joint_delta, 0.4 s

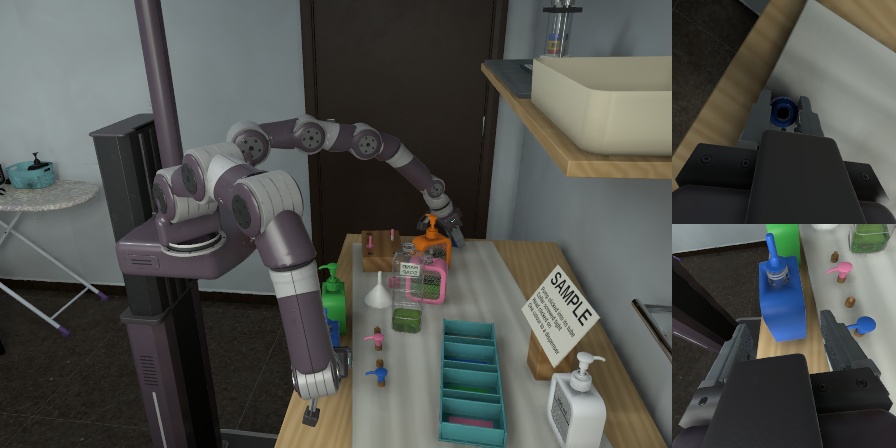R joints 41 63 19 83 -144 -72 10, 339 -266 109, -13 86 -49, 99 15 0, 80. L joints 26 87 3 44 1 19 -2, 637 470 27, 42 20 -89, 43 -90 0, 30. Torso joints 840. Base. Camera 518 -1069 742, -16 90 -40, 99 17 -3

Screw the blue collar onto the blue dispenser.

R500499498502500500500500 L498420507563490525516470 B500500500
